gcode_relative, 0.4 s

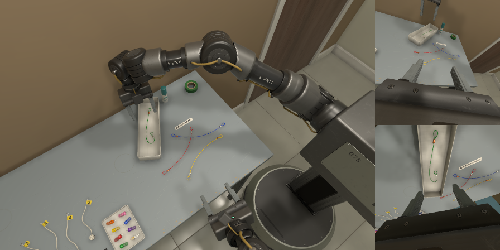R 536 -623 141, 2 32 -95, -98 21 5, 73. L 511 -219 192, -20 -86 -47, -98 17 11, 70. Camera 668 -127 920, -27 -40 -88, -82 57 -1

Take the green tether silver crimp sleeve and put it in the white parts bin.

T1 G91 G1 X-1.0 Y-1.8 Z19.8 A0.2 B0.2 C-0.1 S79.8
